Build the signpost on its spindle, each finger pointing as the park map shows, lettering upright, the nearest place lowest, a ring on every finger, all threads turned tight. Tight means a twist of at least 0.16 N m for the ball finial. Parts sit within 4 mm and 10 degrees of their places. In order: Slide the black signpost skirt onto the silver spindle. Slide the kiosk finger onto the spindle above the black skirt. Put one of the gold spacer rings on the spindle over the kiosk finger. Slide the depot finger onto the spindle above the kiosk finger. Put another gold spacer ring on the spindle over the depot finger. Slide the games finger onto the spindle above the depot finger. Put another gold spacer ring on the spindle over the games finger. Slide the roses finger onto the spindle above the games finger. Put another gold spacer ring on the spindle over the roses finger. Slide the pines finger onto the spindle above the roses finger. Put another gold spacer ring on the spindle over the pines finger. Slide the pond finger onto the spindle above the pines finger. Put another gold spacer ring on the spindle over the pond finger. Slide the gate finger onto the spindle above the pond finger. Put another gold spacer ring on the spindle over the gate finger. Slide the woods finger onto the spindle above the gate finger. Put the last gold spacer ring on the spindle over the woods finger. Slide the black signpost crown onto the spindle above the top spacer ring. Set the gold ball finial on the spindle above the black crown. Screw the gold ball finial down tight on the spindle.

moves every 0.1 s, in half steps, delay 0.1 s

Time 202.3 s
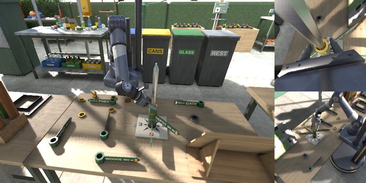C533 R524639429574564519524502403064e472533468

hold
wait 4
R488482499
R473466497
R446450488
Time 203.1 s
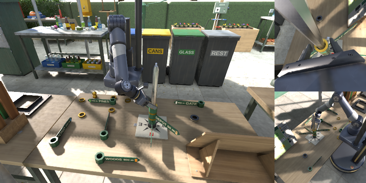C533 R522636428574564519524501403064e470531469

R420446480500498500500
R397466475500494500500
R383496470501492498497
R380522468503492499500
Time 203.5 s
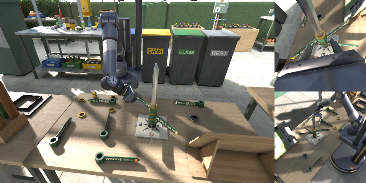C533 R501629423574564522527501404064e458531469

R380538468506494502500
R382550467506496502500
R386556465
R389558465500498500500
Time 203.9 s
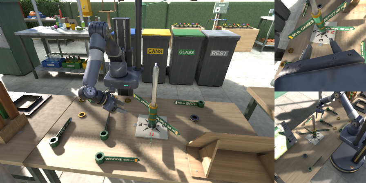C533 R475639415573563527530505405061e445544460

R388560462
R393560462494498501500
R397564463492498502500
R415568470493496500500
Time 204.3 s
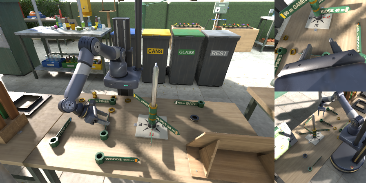C533 R451653406572564526532502405061e431562454

R437568480496494499500
R465554491498492499500
R487536498498494499500
R499518502
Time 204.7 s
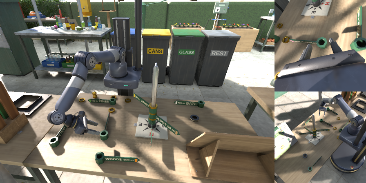C533 R442665403572564528537500407061e426578451

hold
hold
hold
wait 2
R503498499
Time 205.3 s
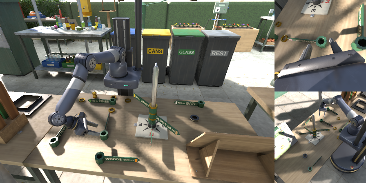C533 R442666404572564528537500407061e426578451

hold
hold
hold
R516506508502498501500
R529516514
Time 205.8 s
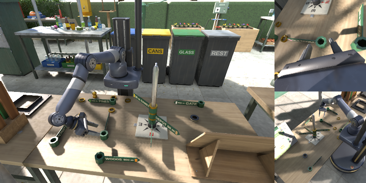C533 R443666403572564528537500407061e427578451

R530542513
R521564509
R510560507
R502538504
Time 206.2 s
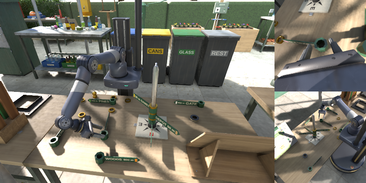C533 R448676406571564530538501407061e428584449

R499518502
hold
hold
R500498500500500500474
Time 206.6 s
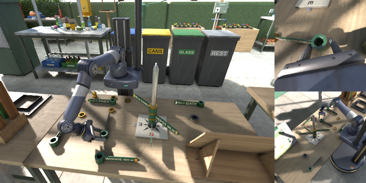C533 R448680406571564529538501407061e428586449

hold
R501498503
hold
hold
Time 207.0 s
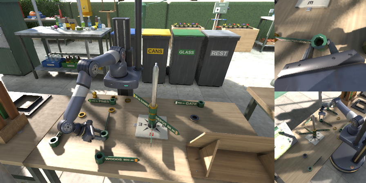C533 R448680406571564529538501407048e428586449

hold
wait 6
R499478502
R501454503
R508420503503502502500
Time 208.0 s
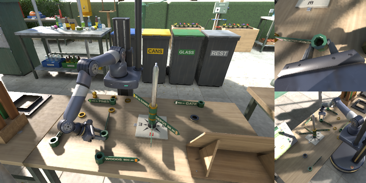C533 R448677406571564529537501407048e428582449

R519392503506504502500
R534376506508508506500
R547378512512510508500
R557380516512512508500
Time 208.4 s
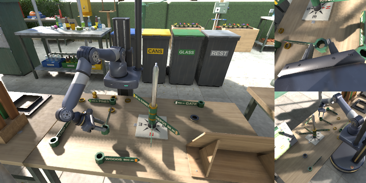C533 R454654407570565529533507406046e434560454

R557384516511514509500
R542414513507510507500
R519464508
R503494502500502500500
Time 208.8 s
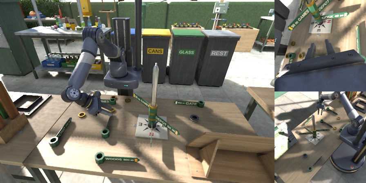C533 R464634410568568528525514404035e441544460

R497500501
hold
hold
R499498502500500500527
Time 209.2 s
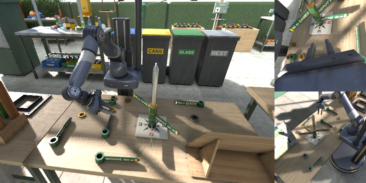C533 R464634409568568527524514404035e441544460

hold
hold
hold
hold
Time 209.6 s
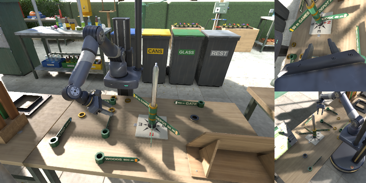C533 R464634409568568527524514404061e441544460

hold
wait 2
R492510502
R480524501498500499500
R461548498496498495500
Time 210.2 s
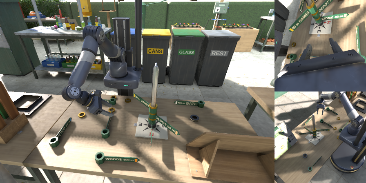C533 R463635409568568527524514404062e439546460

R447568496493496493500
R437584494491496492500
R437586494490496493500
R445582497489496495500
